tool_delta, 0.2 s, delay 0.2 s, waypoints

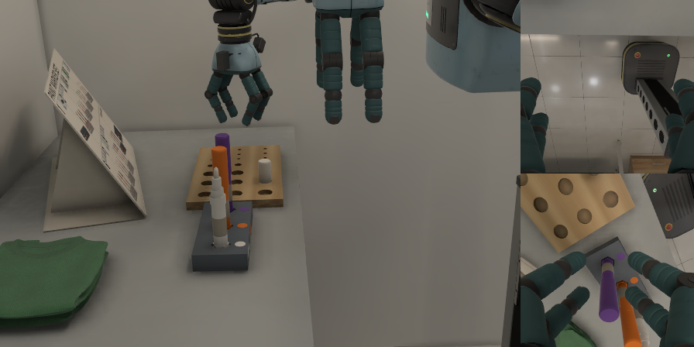R -53 363 1226, 1 100 -1, 86 -1 -51, 36, tips 19 -26 131, 19 26 131, -19 25 131, -19 -25 131. L 80 183 685, 0 100 0, 1 0 100, 112, tips 19 66 131, 19 -66 131, -19 -66 131, -19 66 131. Base. Camera 560, -2 37 93, 100 4 0

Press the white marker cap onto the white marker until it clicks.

R557486532499501500501t500500500i500501500m500500500r500501500 L500499500500500500500
